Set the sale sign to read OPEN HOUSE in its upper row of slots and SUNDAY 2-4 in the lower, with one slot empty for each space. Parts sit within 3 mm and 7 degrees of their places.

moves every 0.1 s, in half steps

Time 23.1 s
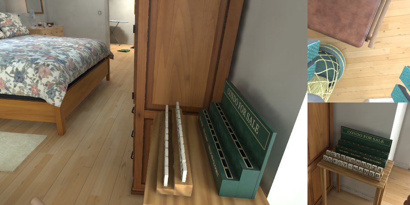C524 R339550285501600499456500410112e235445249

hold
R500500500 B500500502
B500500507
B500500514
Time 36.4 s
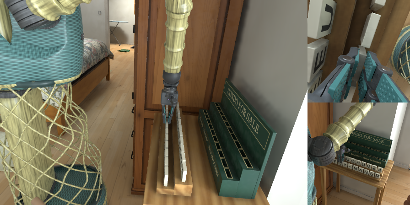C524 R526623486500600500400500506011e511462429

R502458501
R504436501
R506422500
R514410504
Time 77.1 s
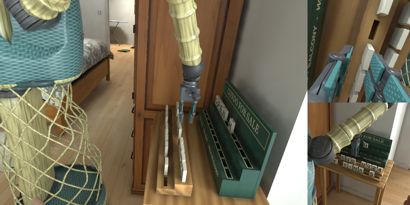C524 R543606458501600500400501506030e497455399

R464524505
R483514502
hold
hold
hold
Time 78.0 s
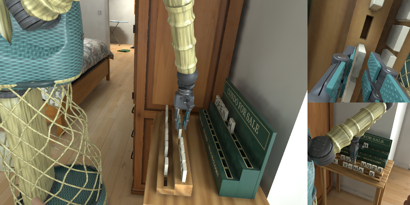C524 R539616458500600500400500506022e501460402

R500510500
R498502501
hold
R500500500500500500487
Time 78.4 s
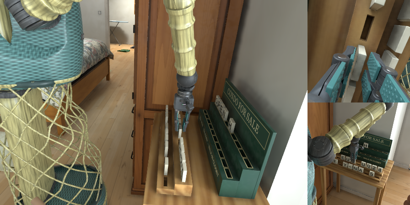C524 R539617458500600500400500506022e501461402

hold
hold
hold
R499488502
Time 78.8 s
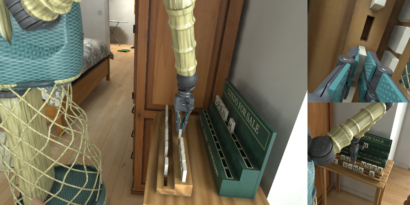C524 R539617458500600500400500506012e501461402

R499468502500500500497
R504446501500500500504
R513426499
R530420489500500500500e467464470
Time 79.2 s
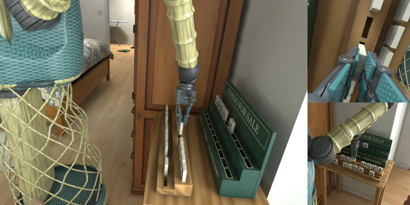C524 R541606458500600500400500506011e497455398

R549426472503500497500e465476461
R563444453504500495500
R569464436504500493500
R574478427505500491500
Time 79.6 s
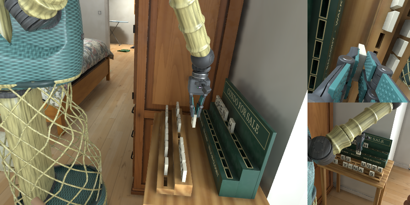C524 R553593448504600502400503506011e489452388

R574482427505502491500
R579484432505502491500
R586490443505500491500
R588498458505500491500
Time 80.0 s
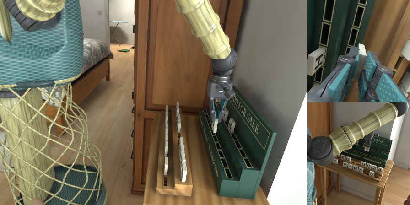C524 R571590433509599507401509506011e486460378

R583506475e524532513
R569510490499500496500e529524524
R551508502e525522521
R530504504e517514515
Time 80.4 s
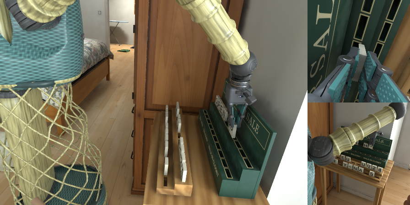C524 R587592429512599508401511507011e491467381

R512502503501500498500e508504508
hold
hold
hold
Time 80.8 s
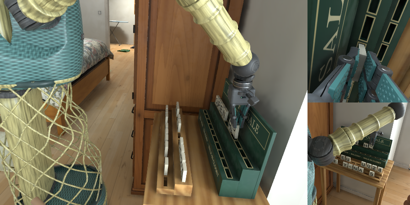C524 R588592429513599508401512507011e492467382

hold
hold
R497496503
hold
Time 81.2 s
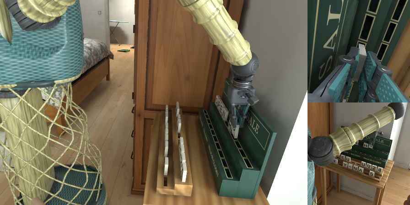C524 R588592430513599508401512507011e492467382

R499498502
R499500502
hold
hold
R499502502
